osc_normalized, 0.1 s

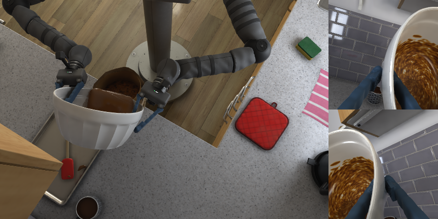R 658 -253 1195, 92 3 38, 8 -99 -12, 5. L 702 0 1191, 90 -40 14, -42 -90 10, 6. Camera 883 115 2120, -26 -2 -97, -10 100 0

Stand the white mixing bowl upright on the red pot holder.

[0.000, 0.000, 0.000, 0.000, 0.000, 0.000, 1.00, 0.000, 0.000, 0.000, 0.000, 0.000, 0.000, 1.00]
